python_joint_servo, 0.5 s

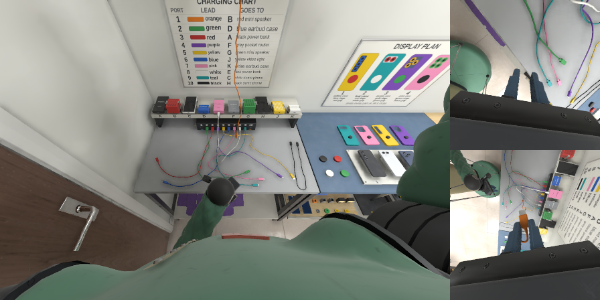R joints 121 39 -88 107 121 -101 -32, 641 -101 1495, -1 4 -100, 97 24 0, 15. L joints -9 7 -47 136 -8 -101 77, 383 -77 872, 34 -22 -92, 48 -80 37, 21. Torso joints 801. Base. Head -9 54. Camera 130 -14 1550, 57 -9 -82, -16 -99 0
right.servo_j([2.112, 0.681, -1.542, 1.865, 2.103, -1.758, -0.563])
right.gripper.move(0.015)
left.servo_j([-0.162, 0.127, -0.819, 2.372, -0.131, -1.758, 1.344])
left.gripper.move(0.021)
torso.move(0.801)
base.move(0.000, 0.000, 0.000)
head.move(-0.164, 0.948)

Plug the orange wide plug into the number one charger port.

right.servo_j([2.190, 0.561, -1.639, 1.838, 2.115, -1.596, 0.249])
right.gripper.move(0.000)
